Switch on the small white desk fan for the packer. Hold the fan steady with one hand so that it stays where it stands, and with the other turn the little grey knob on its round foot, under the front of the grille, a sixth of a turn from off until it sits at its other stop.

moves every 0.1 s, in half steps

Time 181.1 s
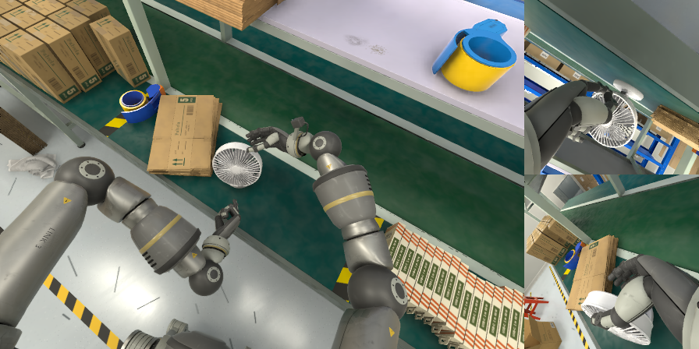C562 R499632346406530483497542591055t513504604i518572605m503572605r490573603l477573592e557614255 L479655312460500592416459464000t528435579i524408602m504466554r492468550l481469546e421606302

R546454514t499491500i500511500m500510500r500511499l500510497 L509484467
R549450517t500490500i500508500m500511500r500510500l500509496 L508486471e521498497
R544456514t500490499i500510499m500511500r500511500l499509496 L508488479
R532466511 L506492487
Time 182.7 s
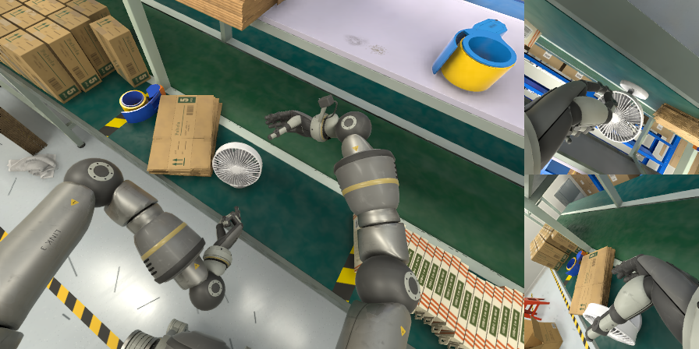C562 R511620350406530483497542591081t513489603i518589604m503590606r490590602l477588586e557606257 L481652305460500592416459464000t528435579i524408602m504466554r492468550l481469546e426606302

hold
hold
hold
hold
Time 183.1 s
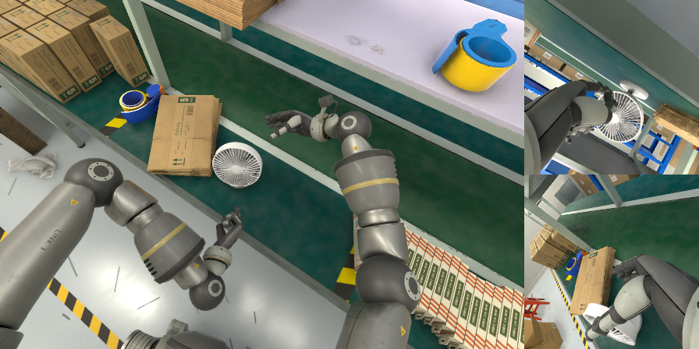C562 R511620350406530483497542591081t513489603i518589604m503590606r490590602l477588586e557606257 L481652305460500592416459464000t528435579i524408602m504466554r492468550l481469546e426606301

hold
hold
hold
hold
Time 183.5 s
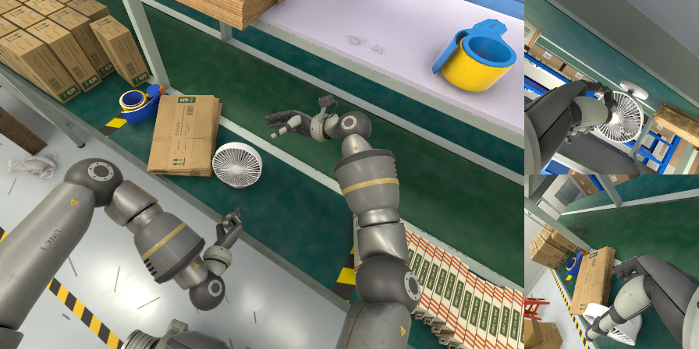C562 R511620350406530483497542591081t513489603i518589604m503590606r490590602l477588586e557606257 L481652305460500592416459464000t528435579i524408602m504466554r492468550l481469546e426607302

hold
hold
hold
hold
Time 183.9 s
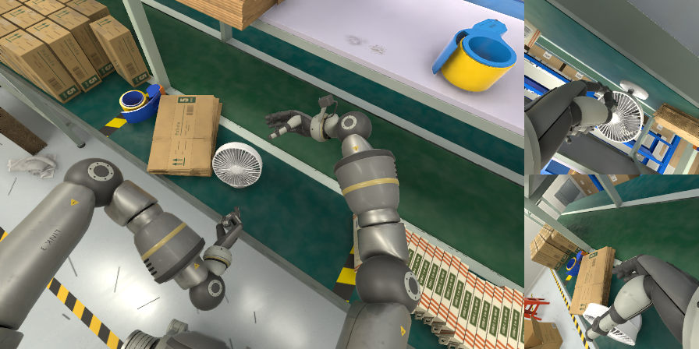C562 R511620350406530483497542591081t513489603i518589604m503590606r490590602l477588586e557606257 L481652305460500592416459464000t528435579i524408602m504466554r492468550l481469546e426607302

done
